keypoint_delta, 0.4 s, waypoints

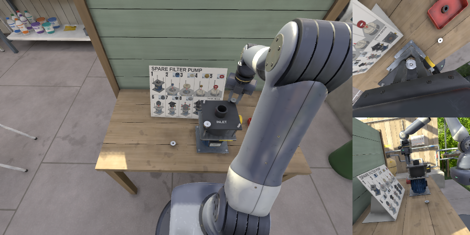R 262 544 494, -1 100 -2, 89 0 -46, 25. Base. Camera 799, 0 81 59, 100 0 0

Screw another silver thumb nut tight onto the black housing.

R500500501538501499464500500 B500500500
